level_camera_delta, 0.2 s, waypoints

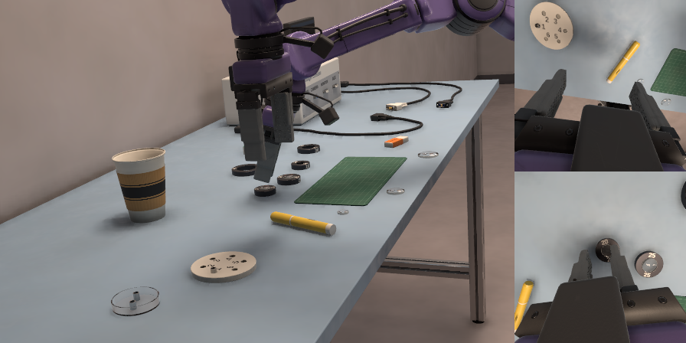R -22 335 1230, -33 94 5, 16 0 99, 30. L -5 230 995, 0 100 0, 41 0 91, 94. Camera 380, -3 26 96, 99 10 0

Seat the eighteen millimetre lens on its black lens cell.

R540480450500501500500 L484496464500500500500
